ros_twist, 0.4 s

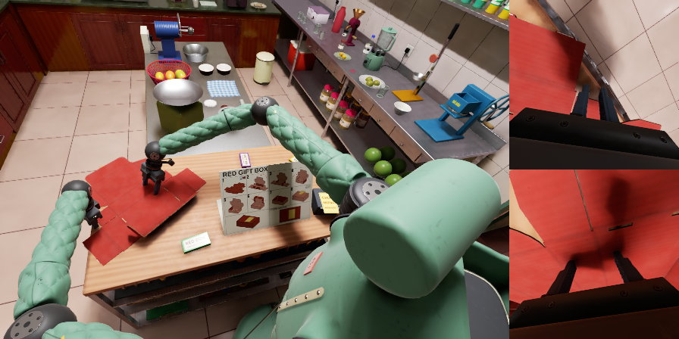R 905 -192 17, 6 33 -94, -98 18 0, 70. L 971 68 13, 1 10 -100, 100 -8 1, 19. Base. Camera 257 257 1006, 21 -63 -75, -88 -45 13

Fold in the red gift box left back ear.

right_twist: {linear: {x: 0.000, y: 0.000, z: 0.000}, angular: {x: 0.00, y: 0.00, z: 0.00}}
right_gripper: {position: 0.070}
left_twist: {linear: {x: -0.005, y: -0.018, z: 0.004}, angular: {x: 0.02, y: 0.07, z: 0.01}}
left_gripper: {position: 0.019}
cmd_vel: {linear: {x: 0.000, y: 0.000}, angular: {z: 0.000}}
